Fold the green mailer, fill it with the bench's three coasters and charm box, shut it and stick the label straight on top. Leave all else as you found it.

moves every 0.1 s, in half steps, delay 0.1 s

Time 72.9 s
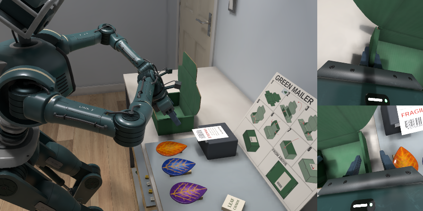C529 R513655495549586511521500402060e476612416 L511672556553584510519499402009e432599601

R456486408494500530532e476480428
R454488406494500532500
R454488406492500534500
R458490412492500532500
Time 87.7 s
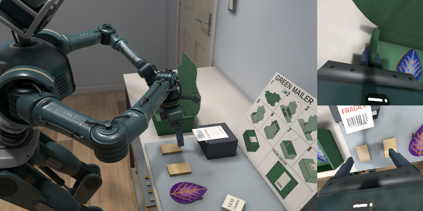C529 R512650457517598504521501402104e468606393 L511672556552585510520499402009e433599600

R508500392
R506500394
R506502394
R508500394
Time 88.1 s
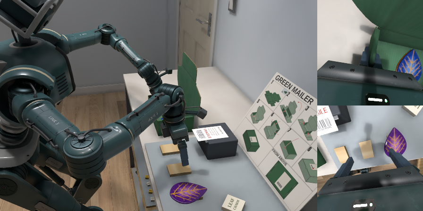C529 R514650433517598504521500402104e456605378 L511673556552585510520499402009e433599600

R508500394
R506500400
R502500438
hold
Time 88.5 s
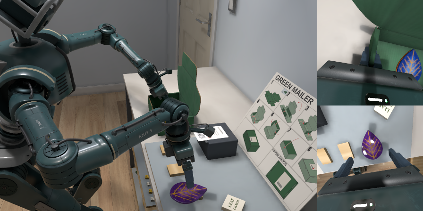C529 R516650411517598504521500402104e445604369 L511672556552585510520499402009e433599600

R502500500
hold
R500506500
R498534502
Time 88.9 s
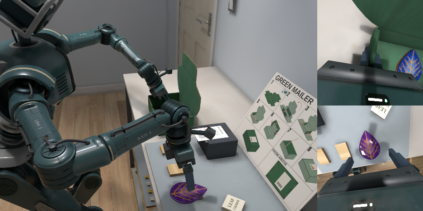C529 R516651411517598504521500402104e444604368 L511672556552585510520499402009e433599600

R498562502500498500500
R498570502
R498564500
R498550500
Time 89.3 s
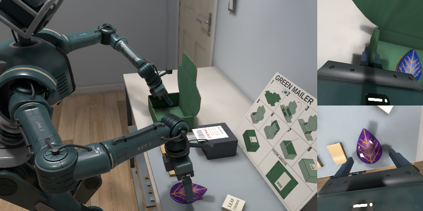C529 R516663411517599504522500402104e443606368 L511673556552585510520499402009e433599600

R500534500
R500516500
hold
hold
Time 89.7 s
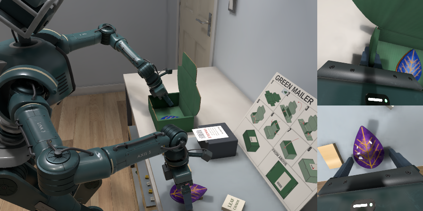C529 R515669411517598504522500402104e443608369 L511673556552585510520499402009e433599600

R500500502500498500478
hold
R500500500500500500500
hold
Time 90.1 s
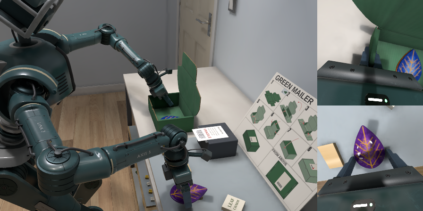C529 R515669411517598504523500403088e443608369 L511673556552585510520499402009e433599600

hold
hold
R500500500500500500494
hold
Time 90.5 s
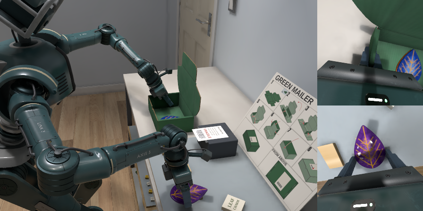C529 R515669411517598504522500403087e443608369 L511673556552585510520499402009e433599600

hold
hold
hold
R488456498
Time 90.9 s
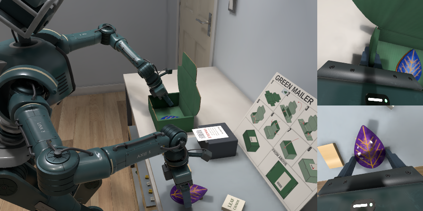C529 R515669411517598504522500403087e443608368 L511673556552585510520499402009e433599600

R476418500e480470484
R474420518
R480442542
R488464572
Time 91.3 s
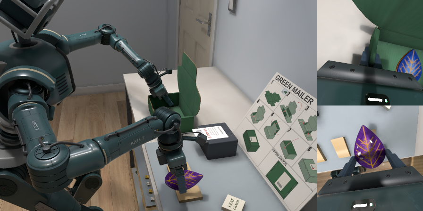C529 R511655413517598504522500402087e441604367 L511672556552585510520499402009e433599600

R492482594
R494492604
R496494604
R496494604
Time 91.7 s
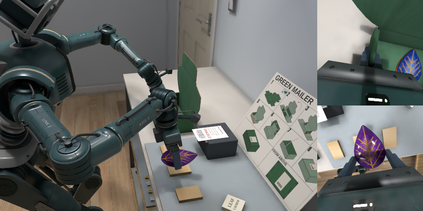C529 R508651434517599503522500403087e450605373 L511673556552585510520499402009e433599600

R494494606502502500500e560498560
R494492606
R496492604
R496494602500500500500
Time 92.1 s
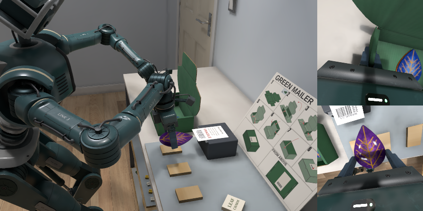C529 R507649457517599504521500402087e463605386 L511673556552585510520499402009e433599600

R494494604
R494494604
R494492606
R496492604e530492590
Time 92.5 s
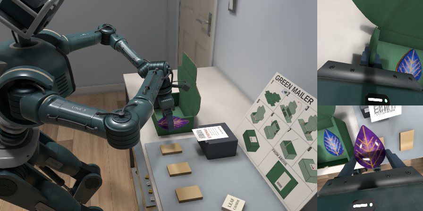C529 R505648480517599503521500402087e474606405 L511673556552585510520499402009e433599600

R496494604e524486592
R494494604
R496496602
R506512596
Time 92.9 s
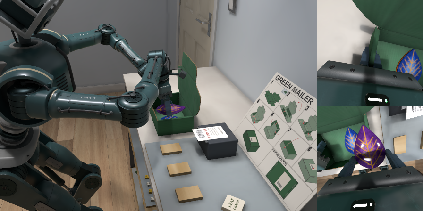C529 R504647503517599503521500402087e479604426 L511673556552585510520499402009e433599600

R514532586
R514556556
R508574524
R506580506
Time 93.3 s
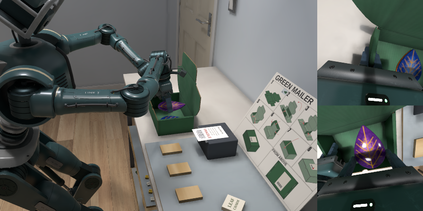C529 R506655519517599503521500402087e479606444 L511673556552585510520499402009e433599600

R504576500e496532500
R506556500
R508536500500502500510 L502502500500500498527
R506516500
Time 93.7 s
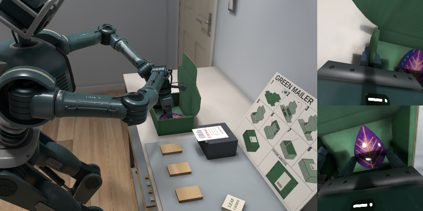C529 R507670519517598504521500402087e478613445 L511673556552585510520499402009e433599600

R502506500
hold
hold
hold
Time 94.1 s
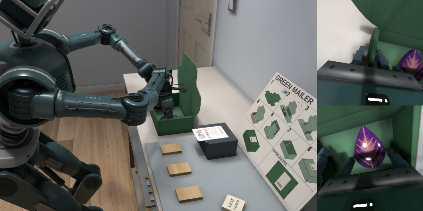C529 R508671519517599504520500402097e477615445 L511672556553584510520499402036e433599600

R500492500 L496498500
R500452500 L476466500
R500412500 L454432502500502498514
R500394498 L454418504500506498500e460456532
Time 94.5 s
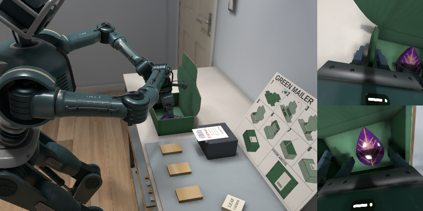C529 R508664519517599504520500402097e478613445 L507667556553584510520499402036e431598602

R502400492500502500487 L466428508500512498500e460460528
R506426468500512500500 L486440512500522498500
R512454440500522500500 L500448516498530498500
R518480416500530500500e504488432 L508454518498534498500
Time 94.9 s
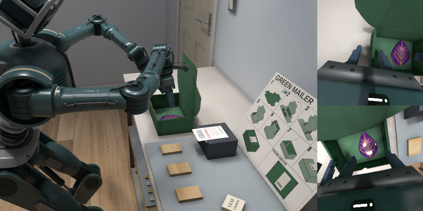C529 R509645514517598503514500401084e479603443 L501652558555583503507499400050e422590609

R520496402500534500500e500492418 L508456518498536498500
R520502396500536502500e496502420 L508454518498536496500
R520500394498538502500 L506454518498536496500
R518500394498538500500 L506456520498536498500
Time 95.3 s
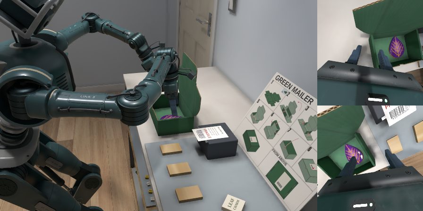C529 R513644493517599498488501401084e479602426 L503642562556582486480497402050e413588614

R518500396500536500500 L506456520498536498500
R522502396500534500500 L506454518498536496500
R526502398498530500500 L504456518500536496500
R530504400498522500500e476494440 L504456520500536496500
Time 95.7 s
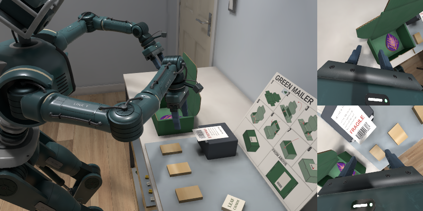C529 R518644470516598494462501408084e476603409 L504632566552580470454496411050e408588616

R536504400500514500500 L504456518498536496500
R544504402500508500500 L506456516498536496500e512494494
R548506402 L508460514498536496500
R548506404 L512466510498536498500
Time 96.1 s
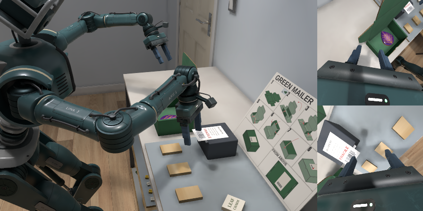C529 R527644448515598492453500412084e470603397 L505622570544578455432497427050e409588616

R548506404 L516474506498536498500
R548506404 L522482500498536496500
R548506404 L528488494500536496500
R548504404 L532494490500536496500
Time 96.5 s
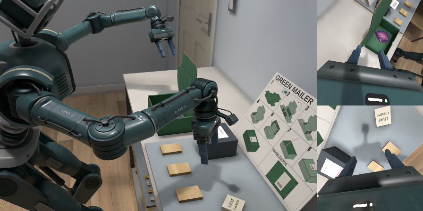C529 R538646426515599492453500412084e467603391 L509617571531576443414497449050e417588612

R548506404e500490500 L534496488498536496500
R546506404 L534496490498534496500
R544504412 L532496490498532496500
R528502446 L520498492498520498500
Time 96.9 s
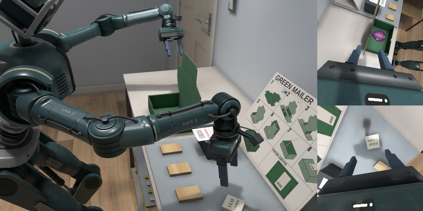C529 R549647405515599492453500412084e467602392 L516615569517575436403499474050e432589600

R508500484
hold
hold
hold
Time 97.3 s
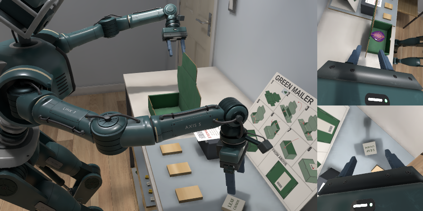C529 R551647401516598492453500412084e468601394 L518615568514574434402500480050e438588593

hold
R502540504500502502497
R502580506500504502500
R502592504500504500497
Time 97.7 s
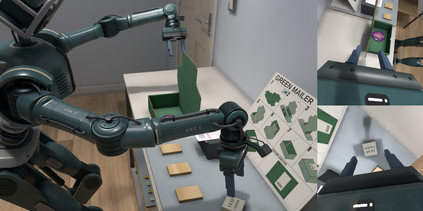C529 R551653401515599492452500412081e469603394 L518615568514574434402500479050e438588593

R500582502500504498500
R500564502
R500546502
R500524502
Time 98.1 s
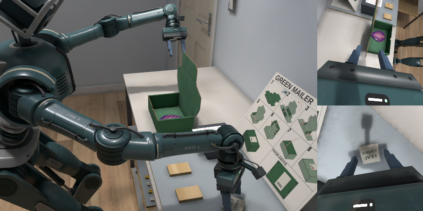C529 R551669402515598491450500413078e469611396 L518615568514574434402500479050e438588593

hold
R500498500500500500497
hold
R500500500500500500497
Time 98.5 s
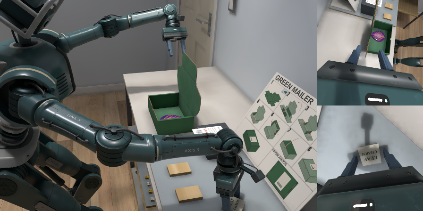C529 R551671402515598491450500413075e469612396 L518615568514574434402500479050e438588593

hold
R500500500500500500497
hold
R500500500500500500497
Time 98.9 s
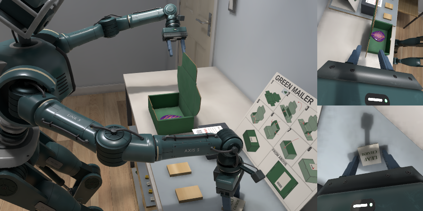C529 R551671402515598491450500413069e469612396 L518615568514574434402500479050e438588593

hold
R500500500500500500497
hold
R500500500500500500497
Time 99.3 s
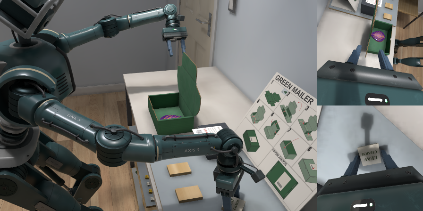C529 R551671402515598491450500413063e469612396 L518615568514574434402500479050e438588593

hold
R500500500500500500497
hold
R500500500500500500497
